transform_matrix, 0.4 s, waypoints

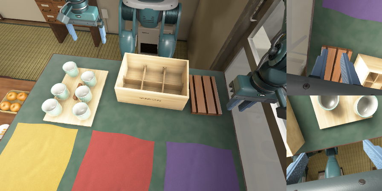R 357 -215 929, 0 0 -100, 0 -100 0, 110. L 593 325 922, 0 0 -100, 0 -100 0, 26. Base. Camera 847 56 1342, -52 -5 -85, -12 99 2
right matrix: 1.000 0.000 0.000 0.357 0.000 -1.000 -0.002 -0.215 0.000 0.002 -1.000 0.929; gripper: 0.110
left matrix: 1.000 -0.003 0.004 0.593 -0.003 -1.000 -0.003 0.325 0.004 0.003 -1.000 0.922; gripper: 0.026
base: 0.000 0.000 0.000

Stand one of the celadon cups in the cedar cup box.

right matrix: 1.000 -0.001 0.000 0.357 -0.001 -1.000 0.000 -0.216 0.000 0.000 -1.000 0.928
left matrix: 1.000 -0.003 0.004 0.593 -0.003 -1.000 -0.001 0.323 0.004 0.001 -1.000 0.923
base: 0.007 0.000 0.000
